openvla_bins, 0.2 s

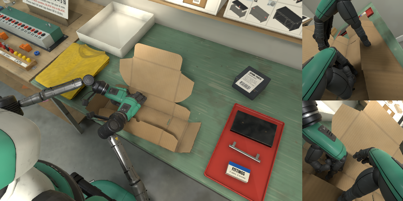R -80 33 906, 22 18 96, 37 -93 9, 96, tips 16 -11 123, 21 106 124, 4 107 125, -13 107 122, -28 104 103. L -110 41 973, 40 60 70, -87 1 49, 0, tips 21 -44 80, 17 -51 125, 6 -44 74, -10 -40 66, -23 -38 59. Base. Camera 838, -6 -56 -83

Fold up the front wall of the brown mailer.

130 127 134 126 127 129 240 128 128 128 128 128 128 128 128 128 128 128 128 128 128 128 128 128 128 128 128 128 0 128 128 128 129 129 127 128 128 128 128 128 128 128 128 128 128 128 128
